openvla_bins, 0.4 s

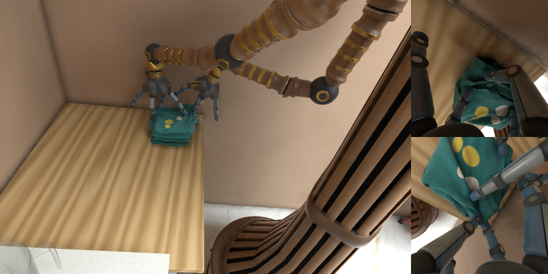R -51 -143 1291, -45 63 64, 16 -64 75, 0, tips 0 -6 182, 116 0 177, 0 13 183, -123 0 175. L -228 -131 1294, -5 78 62, 25 -59 77, 40, tips 0 28 175, 136 0 165, 0 -32 174, -136 0 166. Camera 827, 12 -77 -63

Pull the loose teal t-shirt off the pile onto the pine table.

128 128 128 128 128 128 0 128 128 128 128 128 128 128 128 128 128 128 128 128 128 128 128 128 128 95 128 141 132 139 128 120 128 112 135 118 128 120
